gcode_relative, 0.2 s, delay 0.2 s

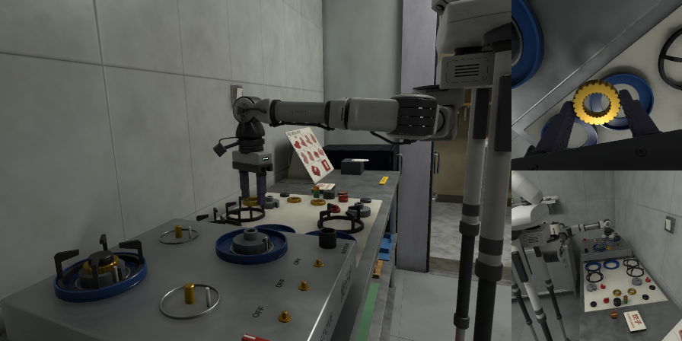R 670 372 156, 1 1 -100, 89 -45 1, 57. Base. Camera 306 1103 372, 43 -89 -18, -90 -43 -5

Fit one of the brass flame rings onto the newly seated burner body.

G91 G1 X-16.2 Y43.8 Z6.0 A0.3 B0.1 C-1.3 S47.5
